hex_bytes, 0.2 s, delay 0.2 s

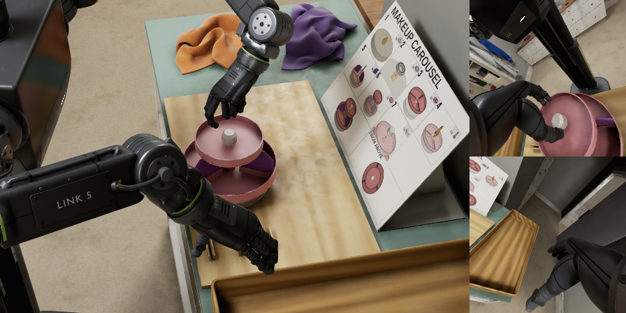R -3 828 651, 0 100 0, 100 0 -8, 81, tips 13 -10 103, 18 89 104, 3 90 105, -11 90 102, -24 88 86. L -16 1013 1146, 0 100 0, 79 0 61, 52, tips 13 -7 105, 20 -72 105, 6 -72 105, -8 -34 56, -18 -33 50. Base. Camera 1205, 0 70 71, 100 0 0

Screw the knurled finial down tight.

80F7FA7FA80080080000080080080080080080080080080080080080080080080098A97876480B7E7400225800800800800800800800800800800800800800800800800800800
